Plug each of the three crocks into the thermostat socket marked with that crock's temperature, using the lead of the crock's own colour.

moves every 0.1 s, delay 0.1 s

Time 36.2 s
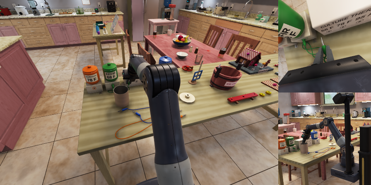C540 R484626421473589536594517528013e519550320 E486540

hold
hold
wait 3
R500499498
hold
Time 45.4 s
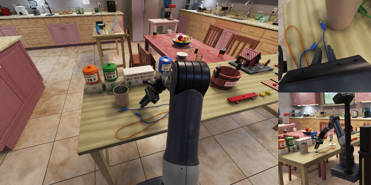C540 R505640379438578487479500598021e537547317 E486540

R498514499
R498510499
R499507499
R500504499
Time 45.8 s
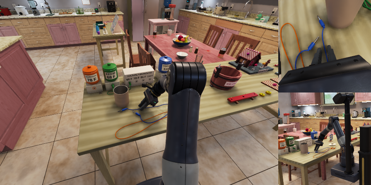C540 R504645379439578486478500597021e536548319 E486540

hold
R500501499500500500497
hold
R500501500500500500497
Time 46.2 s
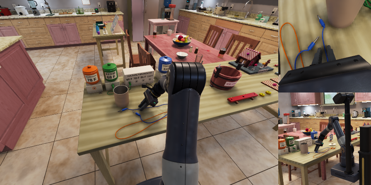C540 R503645379438577486478500597019e536549320 E486540

hold
R500501501501501500497
hold
R500501501501500500497
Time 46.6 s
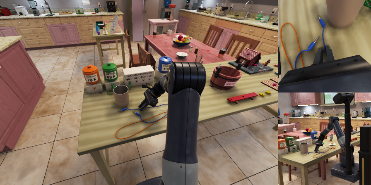C540 R504645379438577486478500598014e536549320 E486540

hold
R500501502500500500497
hold
R499501501501501500497
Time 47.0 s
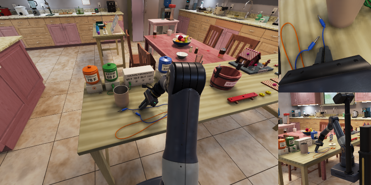C540 R504645379438577485477501597006e536549320 E486540

hold
hold
hold
R502500501
R505499503
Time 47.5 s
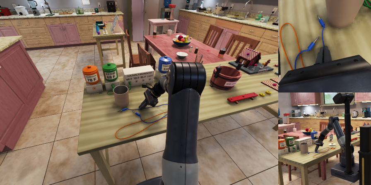C540 R504645379438577486478500598003e537549320 E486540

R512498506
R517497509
R521498511
R523500512
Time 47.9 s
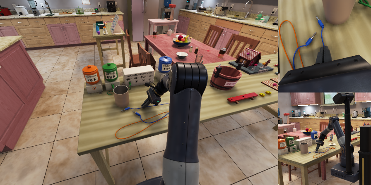C540 R509645382438577486478500598003e539550321 E486540

R522500512
R521500511
R516500508
R510500504500500500524
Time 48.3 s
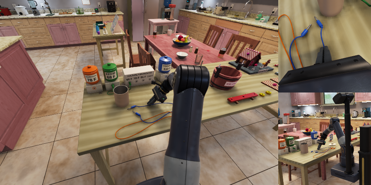C540 R519645388438577486478500598003e544554325 E486540

hold
R501499500
hold
hold
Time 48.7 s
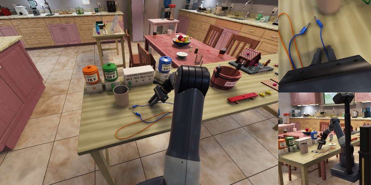C540 R520645389438577486478500598027e544555326 E486540

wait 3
R499495499
R497490498500499500500
R491486496500498500500
R483484494500496500500
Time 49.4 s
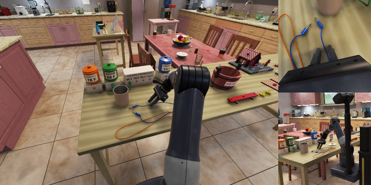C540 R519643388438577485477500597027e543553324 E486540

R473485490500493500500
R468489488500492501500
R467491488500491501500
R469493489500492501500
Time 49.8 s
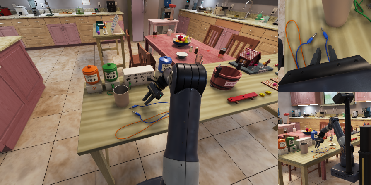C540 R507637384440577479467500594027e537551322 E486540

R477494491500494501500
R485496493500496501500
R493498497500498500500
hold
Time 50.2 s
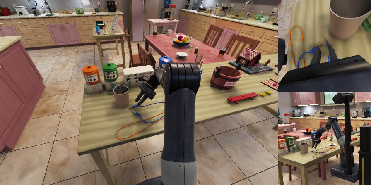C540 R499635381441576474460500592027e533550321 E486540

hold
R501499499
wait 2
R499503501500498500500
R497508504500496499500
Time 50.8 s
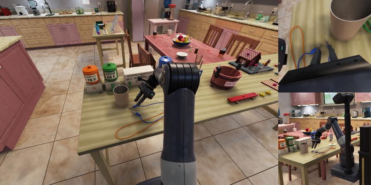C540 R498635381441577474459500591027e533550322 E486540

R495514506501494499500
R494518506501494499500
R495517504501496499500
R496514501501498499500
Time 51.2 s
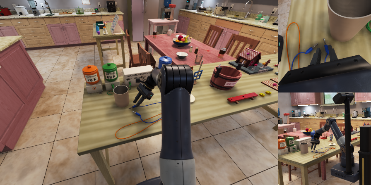C540 R496642383445578469452500588027e531555327 E486540

R498509499
R500505499
R501502499
R500500499500500500500
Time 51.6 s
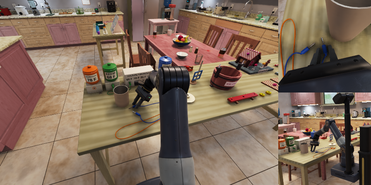C540 R495645384446578469451500587027e530556329 E486540

R500501499500500500495
hold
hold
R500500500500500500495
hold
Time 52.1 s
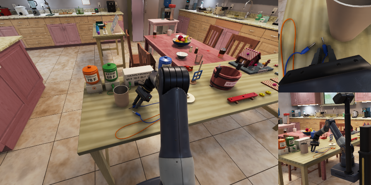C540 R495645383446578469450500587018e530557329 E486540

R500500500501500500495
hold
R500500500501500500496
hold
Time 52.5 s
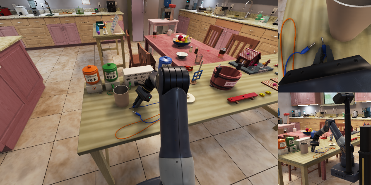C540 R495645383446578469450500587013e530557329 E486540

R500500500500500500496
hold
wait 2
R500496499
R500491499
